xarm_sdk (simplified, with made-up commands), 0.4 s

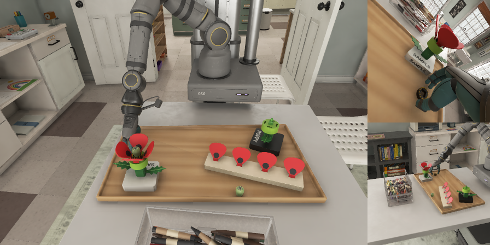R 449 -244 28, 1 0 -100, 99 -10 1, 39, tips 13 13 105, 18 66 106, 4 62 106. Base. Camera 951 7 518, -80 -13 -59, -13 99 -5
arm.set_servo_cartesian([448.9, -243.7, 27.5, 179.7, 0.1, 84.0])
arm.set_gripper_position(409)
arm.move_thumb(12.5, 12.8, 104.5)
arm.move_index(18.1, 66.0, 105.6)
arm.move_middle(3.6, 62.4, 105.7)
base.move(0.0, 0.0, 0.0)

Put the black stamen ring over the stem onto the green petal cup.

arm.set_servo_cartesian([449.6, -244.0, 20.8, 179.7, 0.1, 84.0])
arm.set_gripper_position(258)
arm.move_thumb(12.6, 19.0, 104.6)
arm.move_index(18.1, 56.8, 105.7)
arm.move_middle(3.6, 52.8, 105.8)
base.move(-0.1, 0.0, 0.0)
